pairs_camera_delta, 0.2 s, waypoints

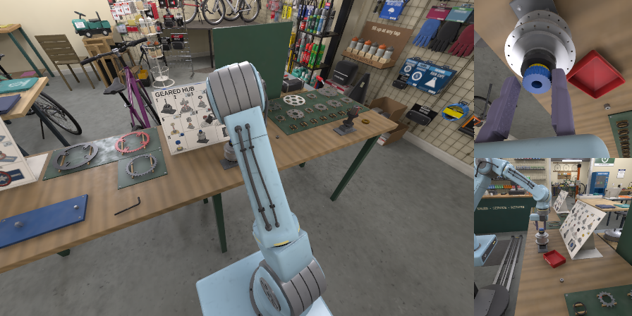R -20 -93 795, -1 71 70, -21 -69 69, 36. Camera 641, 0 -71 -71

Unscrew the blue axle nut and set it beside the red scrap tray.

position x=+8 y=+0 z=+0 rotation rx=+0.0 ry=+20.5 rz=+19.8
